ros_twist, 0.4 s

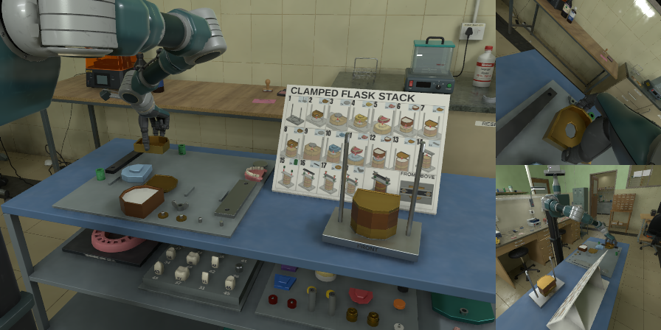R 616 85 931, 0 -1 -100, 99 12 0, 80, tips 15 -1 125, 25 94 125, 6 95 125, -10 41 57, -22 41 51. Base. Camera -450 -585 1397, 86 29 -41, 31 -95 -2

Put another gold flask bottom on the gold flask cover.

twist: {linear: {x: -0.048, y: -0.144, z: 0.066}, angular: {x: 0.01, y: 0.00, z: -0.71}}
gripper: {position: 0.066}
thumb: {thumb_x: 0.000, thumb_y: 0.000, thumb_z: 0.000}
index: {index_x: 0.000, index_y: 0.000, index_z: 0.000}
middle: {middle_x: 0.000, middle_y: 0.000, middle_z: 0.000}
ring: {ring_x: 0.001, ring_y: 0.004, ring_z: -0.002}
little: {little_x: 0.000, little_y: 0.000, little_z: 0.000}
cmd_vel: {linear: {x: 0.000, y: 0.000}, angular: {z: 0.000}}
